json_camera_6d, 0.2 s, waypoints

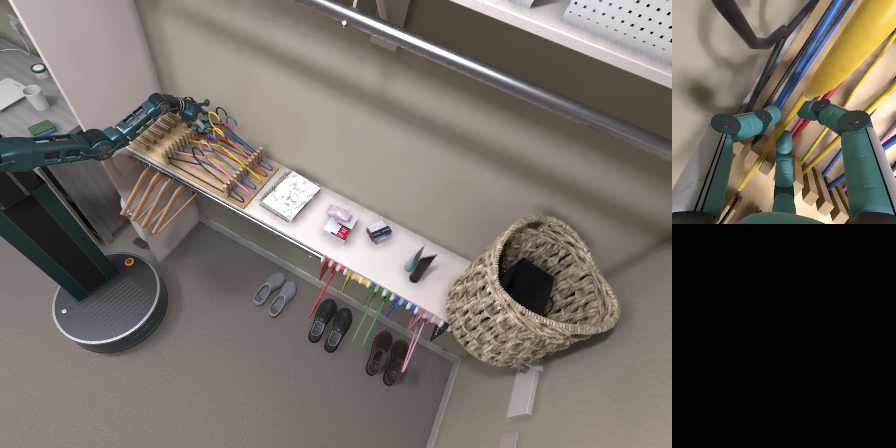R -570 -420 1641, 31 42 85, -39 87 -28, 23, tips 0 -13 153, 21 12 153, -20 11 153. Base. Camera 2320, 14 -54 -83
{"arm": {"position": [-0.570, -0.420, 1.641], "rotation": [0.864, 0.247, -0.439, -0.394, 0.874, -0.284], "gripper": 0.023, "thumb": [0.000, -0.013, 0.153], "index": [0.021, 0.012, 0.153], "middle": [-0.020, 0.011, 0.153]}, "base": [0.000, 0.000, 0.000]}

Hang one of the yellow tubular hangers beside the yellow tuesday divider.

{"arm": {"position": [-0.570, -0.421, 1.641], "rotation": [0.863, 0.247, -0.440, -0.395, 0.874, -0.283], "gripper": 0.020, "thumb": [0.000, -0.013, 0.153], "index": [0.021, 0.011, 0.153], "middle": [-0.016, 0.009, 0.151]}, "base": [0.000, 0.000, 0.000]}
